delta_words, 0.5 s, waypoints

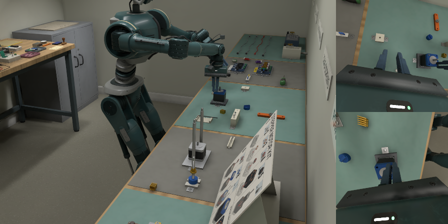R 242 634 1764, 0 100 -1, -98 0 22, 5. L 318 566 1972, 61 74 -28, -42 0 -91, 26. Base. Camera 714, 0 40 92, 100 0 0

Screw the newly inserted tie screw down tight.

R away 1 cw 12 open 15 L right 0 B500500500
